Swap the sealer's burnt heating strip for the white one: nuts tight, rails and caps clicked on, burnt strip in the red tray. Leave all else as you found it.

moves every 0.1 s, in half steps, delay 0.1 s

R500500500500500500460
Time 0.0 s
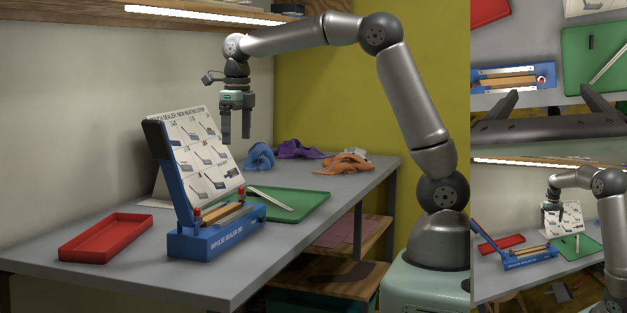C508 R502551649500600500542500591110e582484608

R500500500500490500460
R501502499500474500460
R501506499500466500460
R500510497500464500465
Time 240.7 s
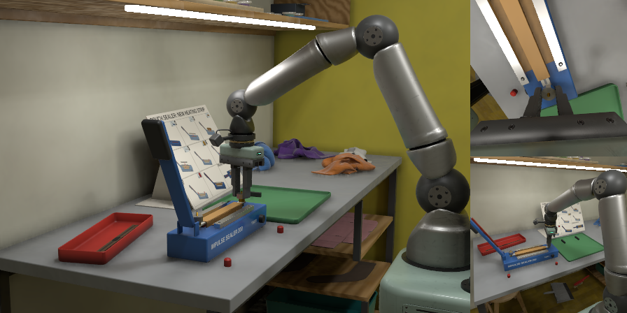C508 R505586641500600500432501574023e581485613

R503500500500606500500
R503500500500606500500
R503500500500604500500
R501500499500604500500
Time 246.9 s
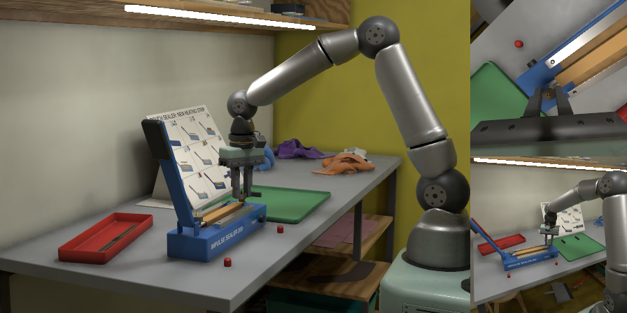C508 R505586641500600500412500453023e583486619

R500500500500604500500
R500500500500604500500
R500500500500604500500
R500500500500604500500
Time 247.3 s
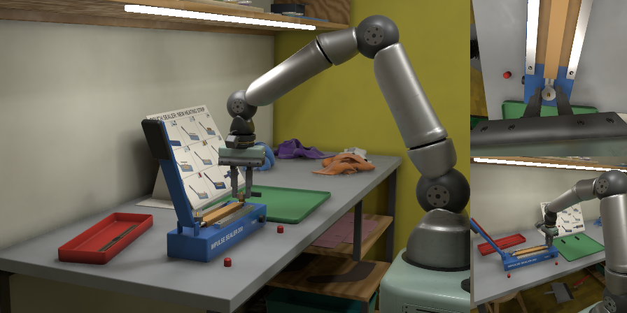C508 R505586641500600500405500532023e582485615

R500500500500606500500
R500500500500606500500
R500500500500604500500
R501500499500604500500
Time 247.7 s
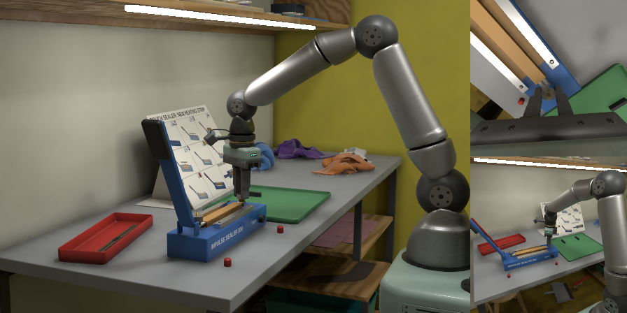C508 R505586641500600500458500591023e580485612

R501500499500606500500
R501500499500604500500
R501500499500604500500
R501500499500604500500
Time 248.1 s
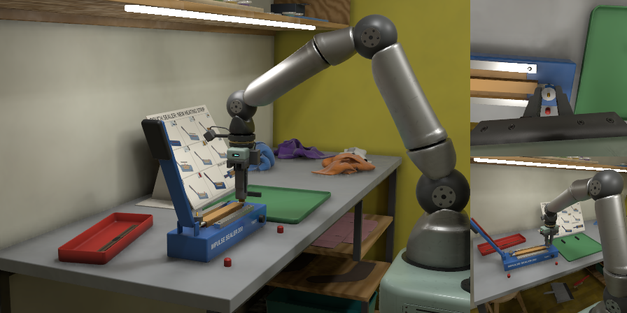C508 R505586641500600500536500593023e579485609

R501500499500604500500
R501500499500606500500
R501500499500606500500
R501500499500604500500
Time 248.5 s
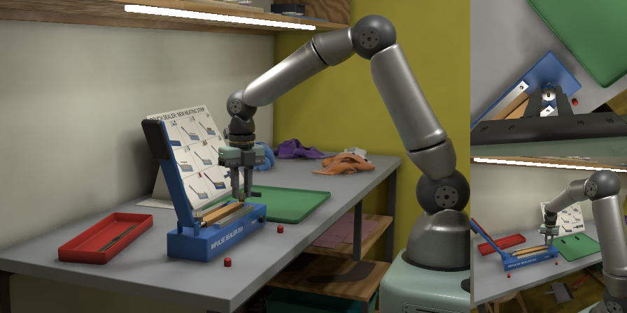C508 R505586641500600500593500537023e578486606

R501500499500604500500
R501500499500604500500
R501500499500604500500e492504476
R501500499500604500500
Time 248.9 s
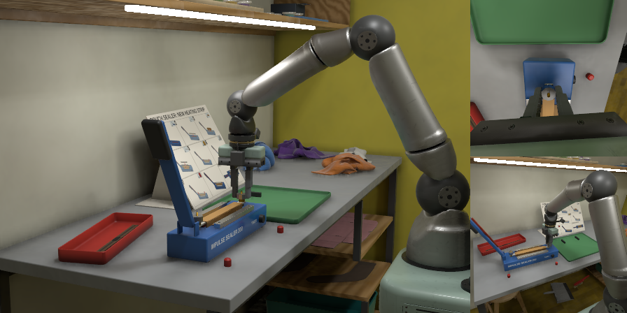C508 R505586641500600500591500459023e576486603

R501500499500606500500
R501500499500606500500
R500500500500604500500
R500500500500596500510
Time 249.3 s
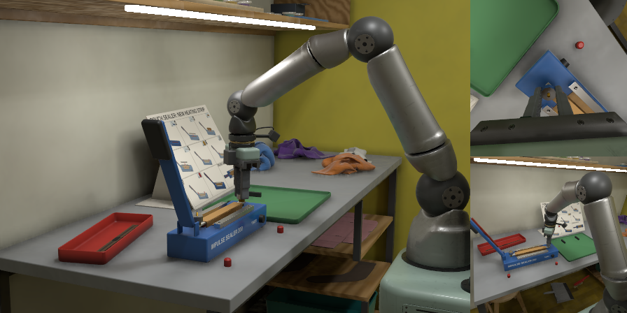C508 R505586641500600500533500406023e574487598

R500500500500560500500
hold
hold
R500502500500492500500
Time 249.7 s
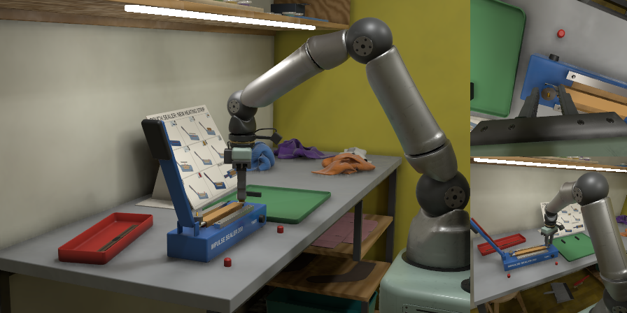C508 R505586641500600500497500400033e573488595

R500500500500456500500
R500500500500416500500
R500500500500398500500
R500500500500394500500
